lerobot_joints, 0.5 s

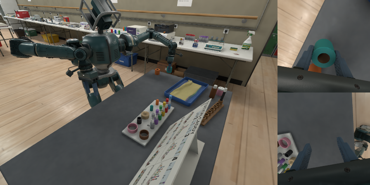R joints 127 57 -117 117 -79 80 -54, 427 -243 913, 18 0 -98, -92 -35 -17, 60. L joints 63 110 -73 111 96 -78 39, 269 536 814, 1 0 -100, 60 -80 0, 46. Torso joints 257. Base. Camera 1098 -404 1333, -68 49 -55, 57 82 1
{"right_j1.pos": 126.9, "right_j2.pos": 56.7, "right_j3.pos": -117.2, "right_j4.pos": 117.2, "right_j5.pos": -79.0, "right_j6.pos": 79.5, "right_j7.pos": -54.4, "right_grip.pos": 55, "left_j1.pos": 62.7, "left_j2.pos": 110.4, "left_j3.pos": -72.7, "left_j4.pos": 111.5, "left_j5.pos": 95.5, "left_j6.pos": -78.3, "left_j7.pos": 38.7, "left_grip.pos": 42, "t1.pos": 256.6, "forward.pos": 0.0, "left.pos": 0.0, "turn_left.pos": 0.0}

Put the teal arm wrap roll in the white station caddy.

{"right_j1.pos": 126.9, "right_j2.pos": 56.7, "right_j3.pos": -117.2, "right_j4.pos": 117.2, "right_j5.pos": -79.0, "right_j6.pos": 79.5, "right_j7.pos": -54.4, "right_grip.pos": 55, "left_j1.pos": 63.0, "left_j2.pos": 102.2, "left_j3.pos": -64.9, "left_j4.pos": 114.3, "left_j5.pos": 94.2, "left_j6.pos": -86.0, "left_j7.pos": 48.2, "left_grip.pos": 39, "t1.pos": 256.6, "forward.pos": 0.0, "left.pos": 0.0, "turn_left.pos": 0.0}
